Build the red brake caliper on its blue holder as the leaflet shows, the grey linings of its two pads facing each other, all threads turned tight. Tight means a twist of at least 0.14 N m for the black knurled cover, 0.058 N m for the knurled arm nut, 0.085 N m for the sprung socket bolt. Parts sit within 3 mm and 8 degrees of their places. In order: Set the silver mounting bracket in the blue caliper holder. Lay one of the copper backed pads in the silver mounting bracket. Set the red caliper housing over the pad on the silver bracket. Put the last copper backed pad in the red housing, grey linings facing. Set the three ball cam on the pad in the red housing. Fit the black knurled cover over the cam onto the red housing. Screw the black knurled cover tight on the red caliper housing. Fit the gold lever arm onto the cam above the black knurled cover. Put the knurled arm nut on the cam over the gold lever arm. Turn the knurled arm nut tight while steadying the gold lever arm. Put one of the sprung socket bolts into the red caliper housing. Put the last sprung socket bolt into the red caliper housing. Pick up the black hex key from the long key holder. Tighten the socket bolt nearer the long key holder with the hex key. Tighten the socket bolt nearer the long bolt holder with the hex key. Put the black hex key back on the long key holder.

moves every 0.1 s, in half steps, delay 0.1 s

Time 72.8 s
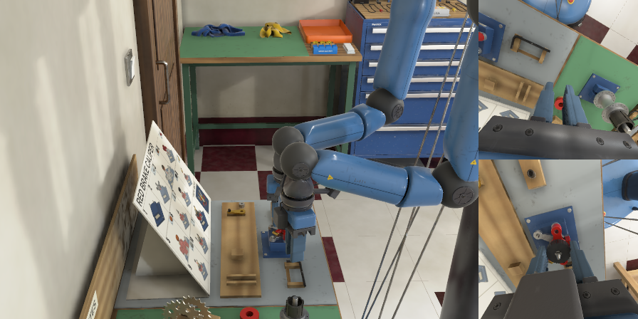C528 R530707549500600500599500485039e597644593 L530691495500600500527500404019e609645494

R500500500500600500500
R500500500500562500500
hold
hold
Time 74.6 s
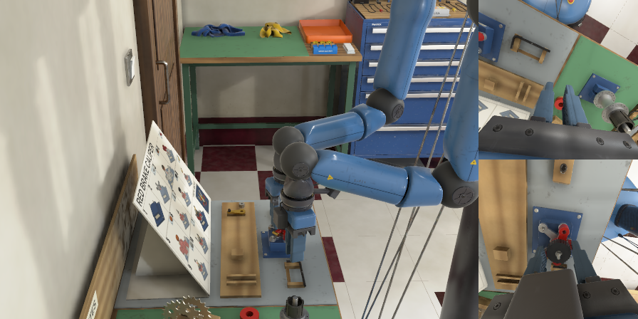C528 R529707549500600500591501542044e597644593 L530691495500600500527500404019e609645494

R502500500500402500500
R502500500500408500500
R500500500500442500500
hold
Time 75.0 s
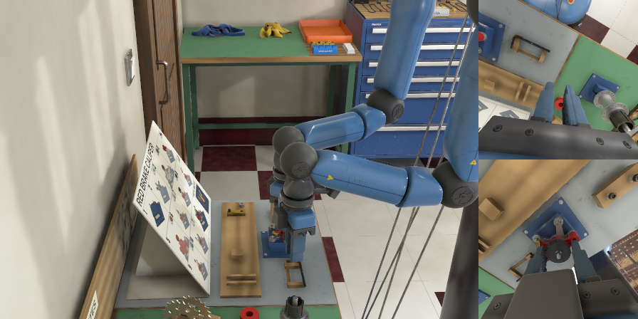C528 R530707549500600499542501591044e597644593 L530691495500600500527500404019e609645494

hold
R500500500500500500489
hold
hold
hold
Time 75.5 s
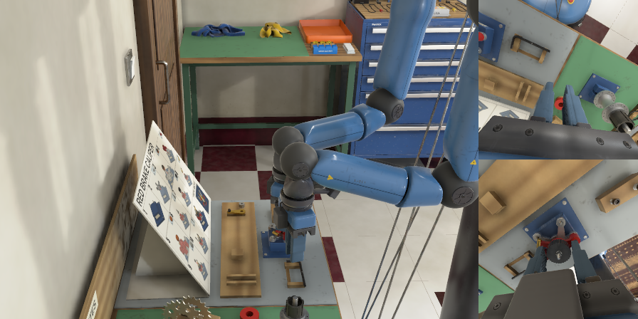C528 R529707549500600499539501592043e597644593 L530691495500600500527500404019e609645494

hold
hold
R502498500500508500493
R502500500500542500504
R500500500500580500500
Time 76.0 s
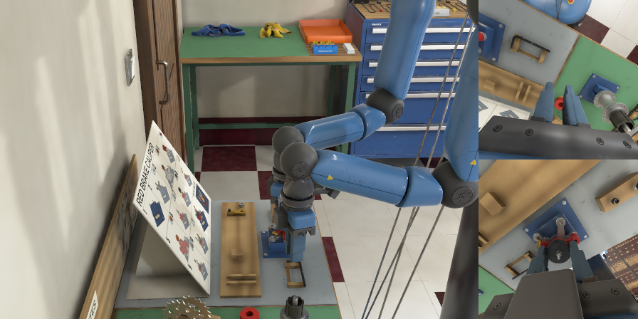C528 R529707549500600499541501591038e597644593 L530691495500600500527500404019e609645494

R500500500500596498500
R500500500500598498500
R500500500500596500500
R500500500500598500500
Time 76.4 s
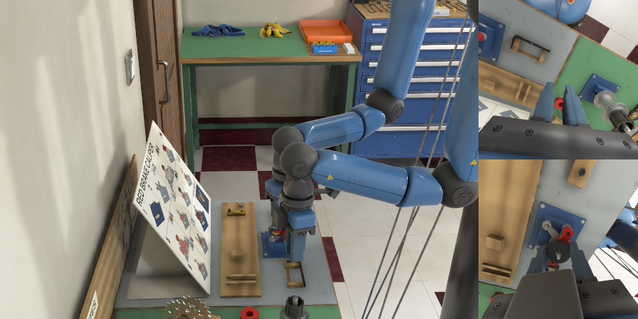C528 R529707549500600500589500546038e596644593 L530691495500600500527500404019e609645494

R500500500500598500500
R500500500500598500500
R500500500500598500500
R500500500500592500500
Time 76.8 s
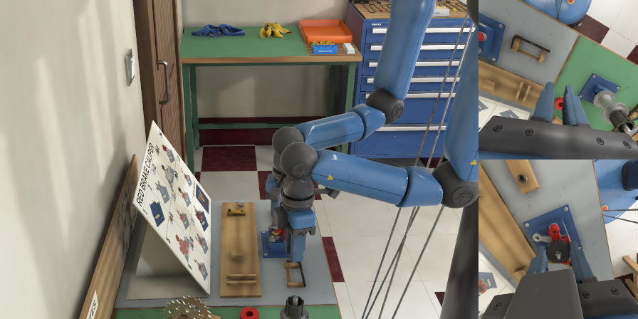C528 R529707549500600500596500473039e596644593 L530691495500600500527500404019e609645494

R500500500500558500500
hold
R500500500500506500500
hold
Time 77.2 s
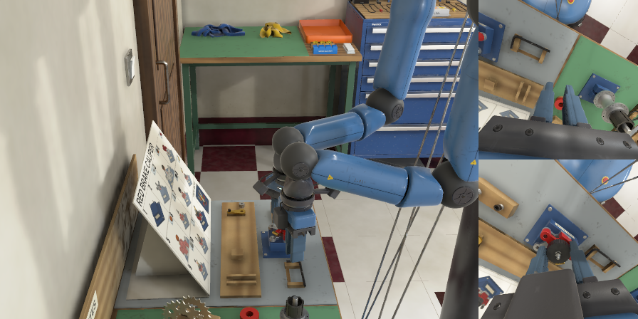C528 R530707549500600500577500436038e596644593 L530691495500600500527500404019e609645494

hold
R500500500500498500500
R500500500500494500500
hold
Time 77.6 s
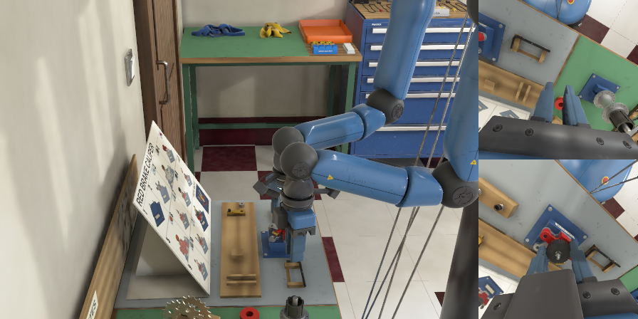C528 R530707549500600500577500436038e596644593 L530691495500600500527500404019e609645494

hold
R500500500500500500510
R500500500500500500508
hold
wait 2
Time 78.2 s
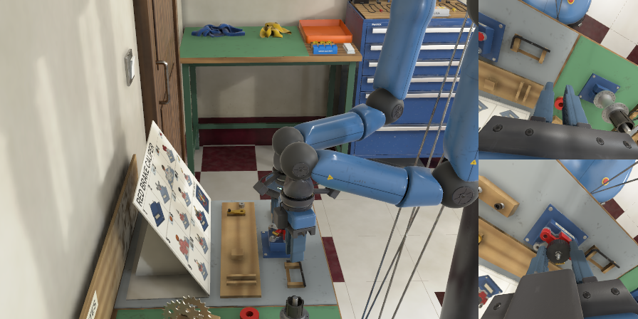C528 R529707549500600500578500437040e596644593 L530691495500600500527500404019e609645494

hold
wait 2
R500470500500498500500
R497444504500494500482
R489450514500472500500
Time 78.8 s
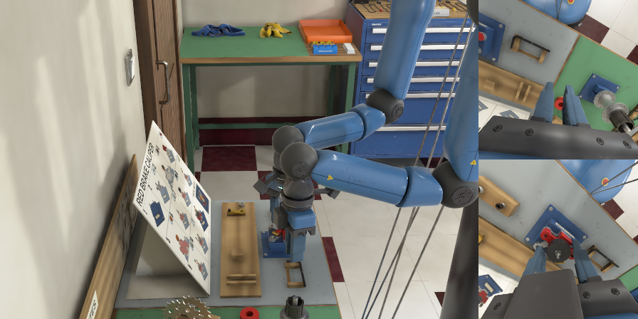C528 R529705549500600500578500438046e596644593 L530691495500600500527500404019e609645494

R479472527500448500500
R472490534500434500500
R467502537500428500500
R467508537502426500500
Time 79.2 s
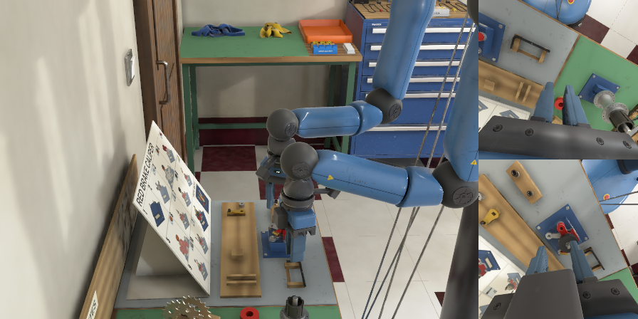C528 R525697554500600499595500468032e595644593 L530691495500600500527500404019e609645494

R469508537502426500500
R469506537500426502500
R469506537500426502500
R469506537500426500500
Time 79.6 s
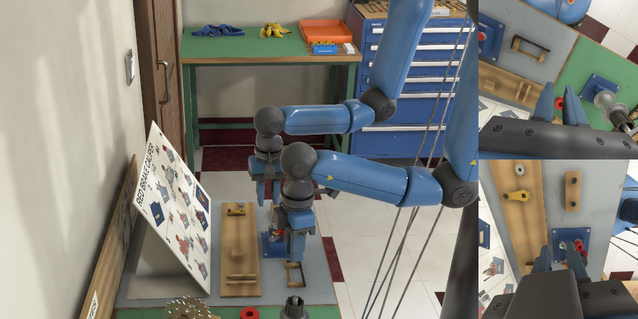C528 R518699563500600500597500524028e592643594 L530691495500600500527500404019e609645494

R469506537500426500500
R467506537500424500500
R469506537502424500500
R469506537502426500500
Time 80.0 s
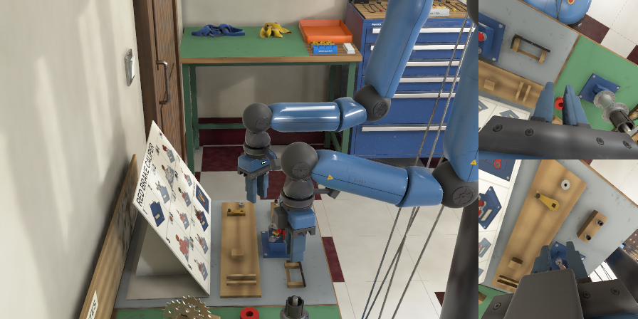C528 R511701571500600499569500573028e587642595 L530691495500600500527500404019e609645494

R469508537500426500500
R469514537500428500500
R472520534500434502500
R484534520500456502500
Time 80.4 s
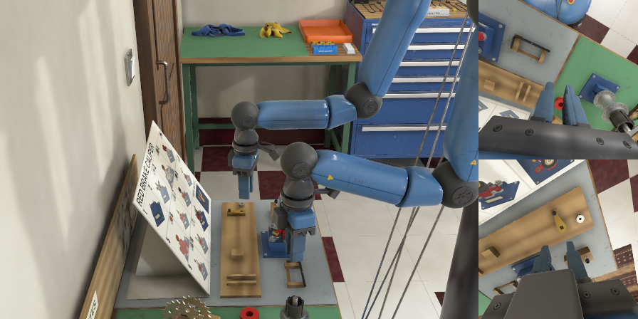C528 R504703580501600500519500598028e582640596 L530691495500600500527500404019e609645494

R495544507500482500500
R500530502
hold
hold
